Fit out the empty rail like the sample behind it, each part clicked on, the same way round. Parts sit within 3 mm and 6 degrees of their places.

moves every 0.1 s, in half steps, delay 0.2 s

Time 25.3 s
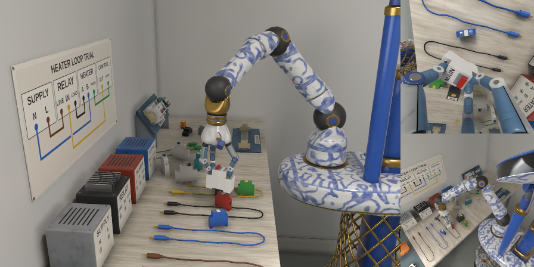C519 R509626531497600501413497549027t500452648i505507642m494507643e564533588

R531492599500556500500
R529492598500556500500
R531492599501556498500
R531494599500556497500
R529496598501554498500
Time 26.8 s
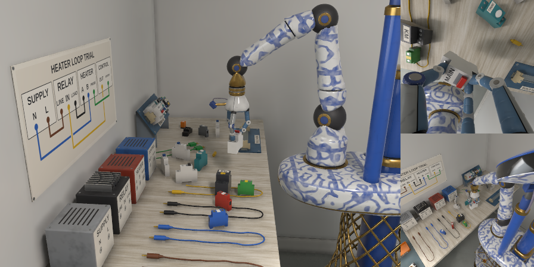C519 R532623609502600501545499589027t500452648i505507642m494507643e599520593

R529500598501554498500
R529502598501554498500
R529504598501556498500
R532504597503556500500e494508539
R532504597503556500500
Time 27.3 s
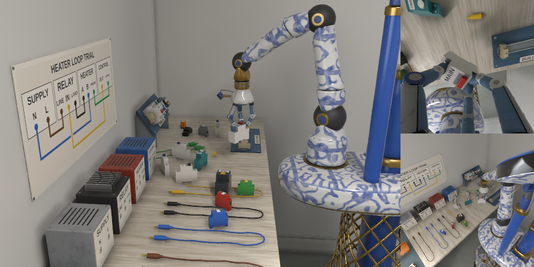C519 R539624634503600499583498556027t500452648i505507642m494507643e597521600

R531504599502554501500
R529508598500554500500
R527516594500554500500
R523540577503544500500
R517562555503532500500
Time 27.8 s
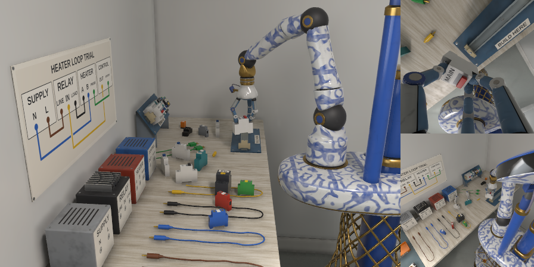C519 R547626660503600497600498508027t500452648i505507642m494507643e595524612

R509562527503516500500
R501546508
R498524499500500500500
hold
hold
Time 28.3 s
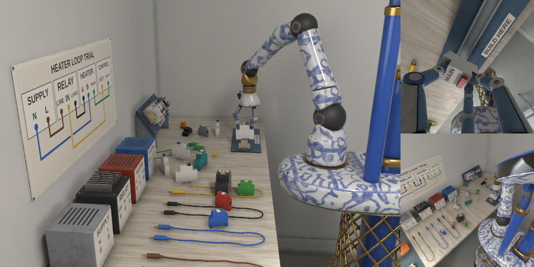C519 R550639670503600498599497488027t500452648i505507642m494507643e590529621

hold
hold
R501510496502498504500
R503520490502498510500
R503528487502498510500
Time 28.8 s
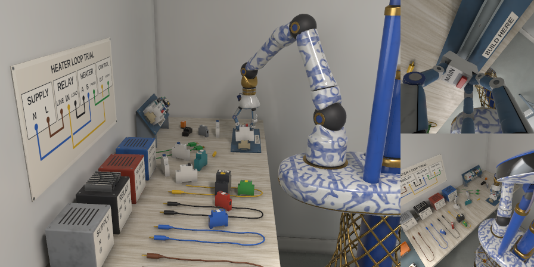C519 R550640670502600498599498489027t500452648i505507642m494507643e590529621

R502530488502498510500
R501530493
R501528496500498503500
R500524500
R498526499
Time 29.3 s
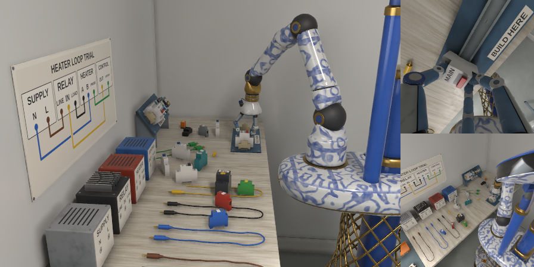C519 R550647668495600499599505490027t500451647i504507642m494506643e591529622

R498526499
R500520497
R498510499
R498500499
R498494499
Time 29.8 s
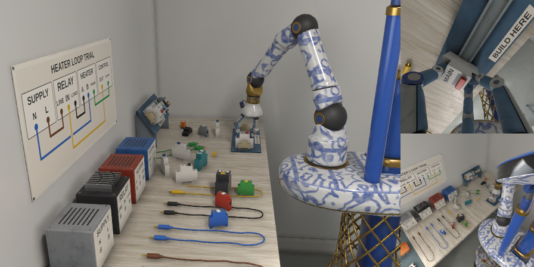C519 R550648668493600500599507490027t500451647i504506641m494506642e591529622

R498488499
hold
hold
hold
Rt500480499i502497504m499497503
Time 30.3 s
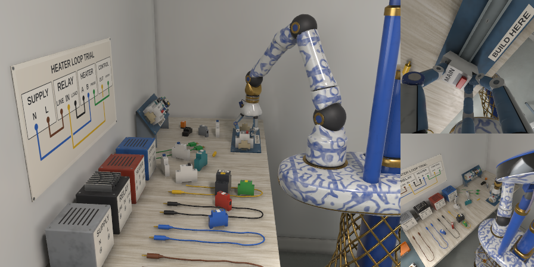C519 R550647668495600499599505490028t500452647i504507642m494507643e591529622

Rt500469495
Rt500463492
Rt500489498i502495502m501496501
Rt500509503i502493502m502494500
Rt500517505i502490501m502491499
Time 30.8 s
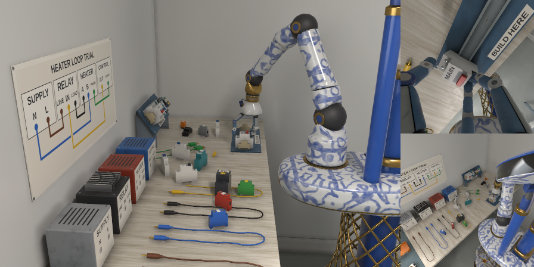C519 R550646667495600499599505490051t500419642i506507647m492507647e591529621

Ri502489499m503490497
Rt500506501i502488497m503490496
Ri503489495m503490494
R493500502
hold
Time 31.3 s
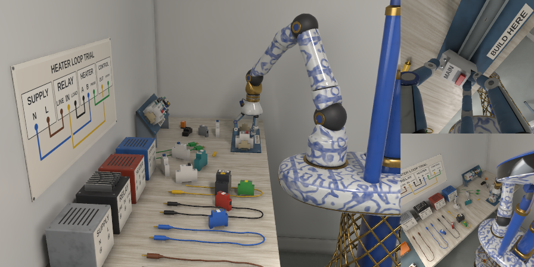C519 R551646667496600499599504490036t500436647i507503648m493503647e591529621

hold
R499486502e514494496
R502472504502496501500
R488452524503478500500
R468440549503458500500i496504501m500505502
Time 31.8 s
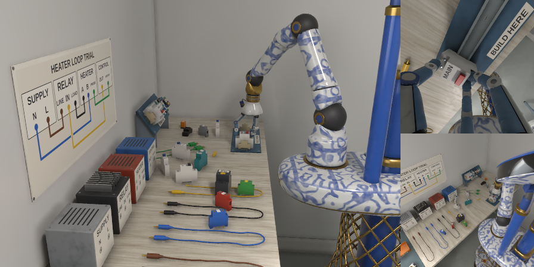C519 R552645667496600499599504491037t500437647i509501646m493501645e593528620

R453450568504442498500i495507501m499508503
R454466573504438498500t500501500i497507502m499507503
R453478575504436498500
R453484575503436500500t500501500
R453490575504436501500i500499499m501499499
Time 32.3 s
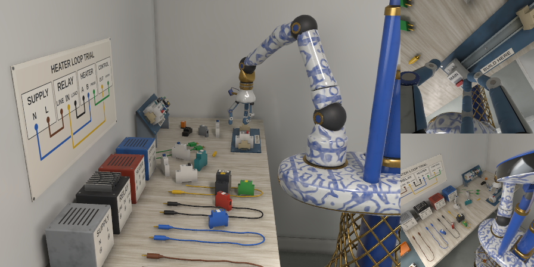C519 R542633681497600500594503533037t500437647i507505647m493505647e590533628

R453494575504436501500t500501500
R453498575504434501500e482556560
R453500575506434502500e482562560
R453504575506436502500
R453508575505436504500i499500500
